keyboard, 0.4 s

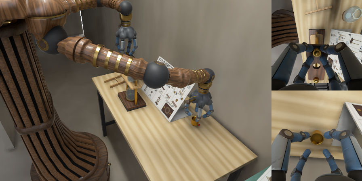R 385 833 920, 0 100 1, 22 -1 97, 68, tips 0 -44 179, 44 0 179, 0 43 179, -43 0 179. L -59 563 1241, 0 100 0, 35 0 94, 36, tips 0 28 179, 28 0 178, 0 -28 179, -28 0 179. Base. Camera 1642, 0 58 82, 100 0 0

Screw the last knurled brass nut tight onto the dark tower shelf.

L> w1 q40
